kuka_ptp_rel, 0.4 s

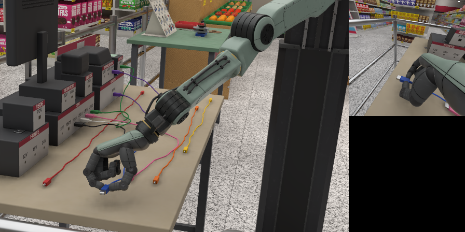R joints 35 63 2 -39 -27 93, 757 -512 32, 47 -1 -88, 0 -100 2, 3, tips 25 40 128, 25 69 131, 8 54 75, -14 52 67. Torso joints 654. Base. Camera 1876 -179 574, -95 -15 -28, -18 98 7

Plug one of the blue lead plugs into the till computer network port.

PTP_REL {A1 1.44, A2 -1.12, A3 2.79, A4 -2.15, A5 -4.03, A6 4.65}
GRIP(0.0)
